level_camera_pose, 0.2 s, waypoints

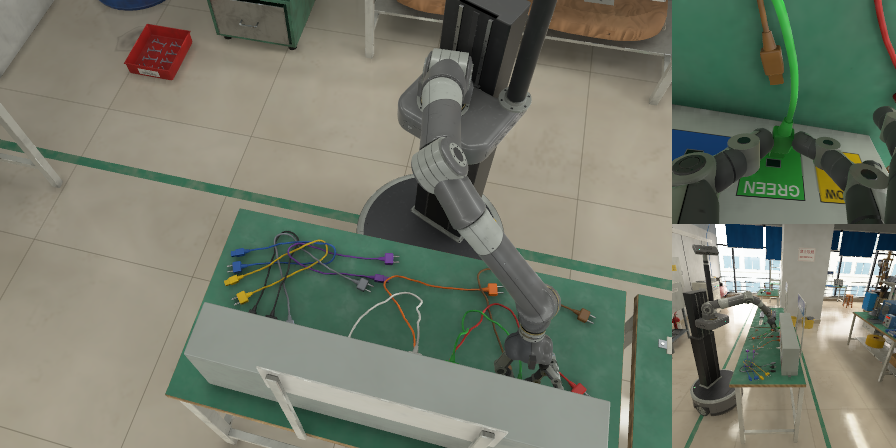R 396 1602 427, -1 92 -39, 100 -2 -8, 16, tips 0 -22 175, 30 93 177, 0 18 177, -30 93 177. Base. Camera 2471, -4 87 49, 100 5 0
R599900357499592461600498492016t500500500i500500500m500500500r500500500 B500500500

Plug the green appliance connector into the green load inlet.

R598900353499592461600497492001t500517494i500501499m500475489
